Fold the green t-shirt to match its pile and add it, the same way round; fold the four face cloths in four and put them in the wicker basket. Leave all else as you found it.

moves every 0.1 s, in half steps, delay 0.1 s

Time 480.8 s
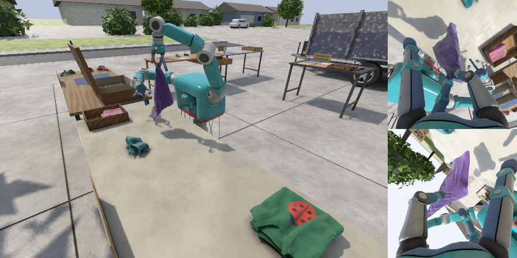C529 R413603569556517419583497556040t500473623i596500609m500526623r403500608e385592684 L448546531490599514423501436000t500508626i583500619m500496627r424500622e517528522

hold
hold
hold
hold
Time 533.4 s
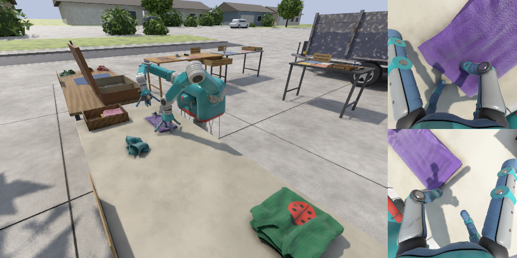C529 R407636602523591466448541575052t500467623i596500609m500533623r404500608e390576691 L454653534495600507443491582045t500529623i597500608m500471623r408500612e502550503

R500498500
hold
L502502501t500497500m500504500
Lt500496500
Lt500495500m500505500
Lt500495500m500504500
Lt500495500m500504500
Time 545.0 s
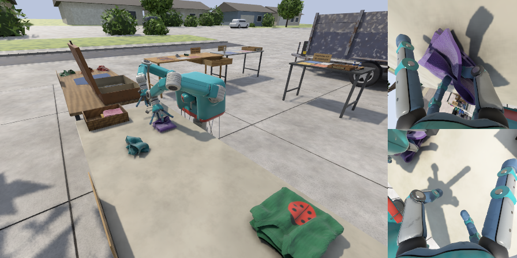C529 R407637601523591467448541575052t500467623i596500609m500533623r404500608e390575691 L440648552534580451455560566017t500517622i590500614m500487622r409500613e468571535

L486498522508500506500i503500497r497500497
L479496534514500512500t500499500i503500497
L479494534517500511500i503500497
L481494529517500511500t500499500i502500498
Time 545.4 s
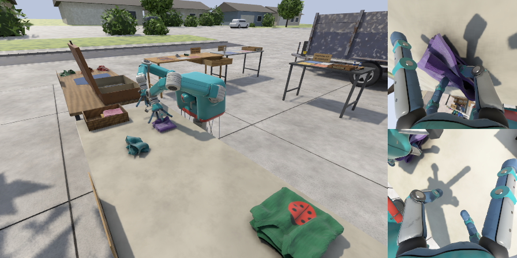C529 R407637602523591467448541575052t500467623i596500609m500533623r404500608e390575691 L437648557531584456452554569024t500519624i593500611m500481623r410500614e468571535

L482492524517500511500
L489488519515500510500
L491480516515500510500i502500498e508500475
L493472512515500513500
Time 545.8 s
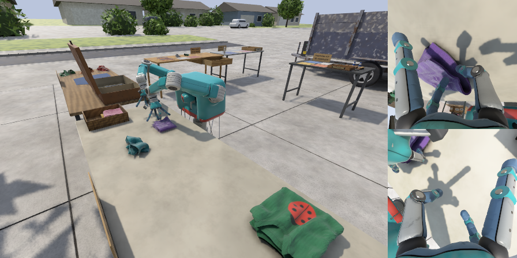C529 R407637602523591467448541575052t500467623i596500609m500533623r404500608e390575691 L433647562524591466448541575023t500518624i592500612m500482623r410500614e469570534

L495466509515500513500i504500496
L498468506514500509500
L500482503
hold
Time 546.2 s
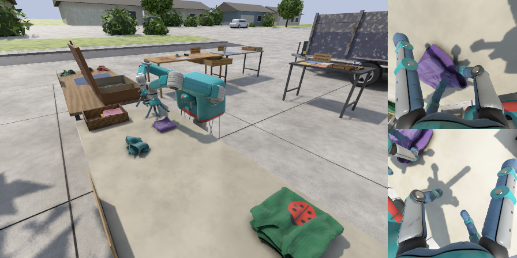C529 R407637602523591466448541575052t500467623i596500609m500533623r404500608e390576691 L432641565516596477446528579023t500518624i592500612m500482623r410500614e472568528

hold
hold
Rt500497500m500503500 L504496498500500503500t500507500m500493500
L505492494t500509500m500492500
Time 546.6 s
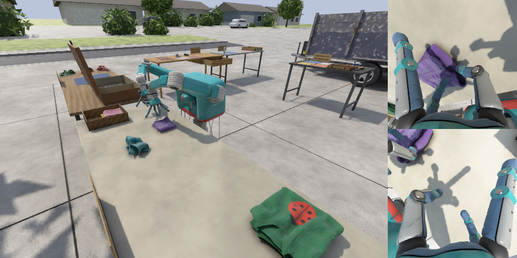C529 R407637602523591467448541575052t500467623i596500609m500533623r404500608e390576691 L432641565516596478446527579023t500518624i592500612m500481623r410500614e472568527

L507486488505498504500
L510480482506496505500
L515474473508494509500
L517468467508494512500
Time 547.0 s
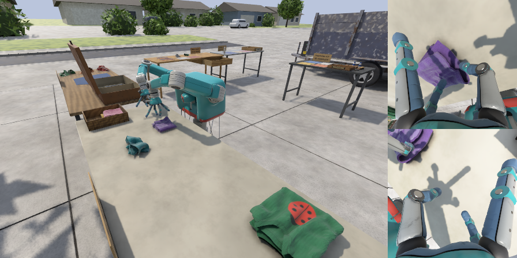C529 R407637601523591467448541575058t500464623i596500609m500536623r404500608e390576691 L433638561513597481443523579039t500527624i592500612m500474623r410500614e475566523

L519464459511494515500
L521464450513492516500
L522470443513492516500
L523476438514492514500
